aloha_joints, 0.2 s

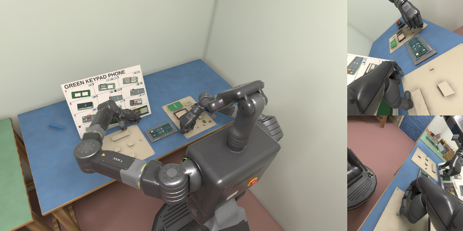R joints 34 41 -41 110 78 -78 -44, 367 -125 6, -2 0 -100, -1 100 0, 0, tips 18 35 106, 19 56 108, 7 44 69, -10 40 61, -21 40 56. L joints 78 38 -89 73 114 -58 -62, 532 144 32, 0 0 -100, -9 100 0, 29, tips 16 -16 107, 16 -78 108, 6 -44 74, -10 -40 66, -22 -39 60. Torso joints 295. Base. Camera -212 437 1015, 53 -41 -74, -54 -84 9
[1.369, 0.657, -1.555, 1.271, 1.994, -1.011, -1.074, 0.31, 0.016, -0.016, 0.107, 0.016, -0.078, 0.108, 0.006, -0.044, 0.074, -0.010, -0.040, 0.066, -0.022, -0.039, 0.060, 0.585, 0.719, -0.716, 1.926, 1.369, -1.365, -0.775, 0.00, 0.018, 0.035, 0.106, 0.019, 0.056, 0.108, 0.007, 0.044, 0.069, -0.010, 0.040, 0.061, -0.021, 0.040, 0.056, 0.295, 0.000, 0.000, 0.000]

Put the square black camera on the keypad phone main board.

[1.369, 0.657, -1.555, 1.271, 1.994, -1.011, -1.074, 0.31, 0.015, -0.017, 0.107, 0.016, -0.077, 0.108, 0.006, -0.043, 0.074, -0.010, -0.040, 0.066, -0.021, -0.039, 0.059, 0.585, 0.719, -0.717, 1.925, 1.369, -1.365, -0.776, 0.00, 0.018, 0.039, 0.105, 0.019, 0.053, 0.107, 0.007, 0.044, 0.066, -0.010, 0.041, 0.059, -0.021, 0.041, 0.054, 0.295, 0.000, 0.000, 0.000]
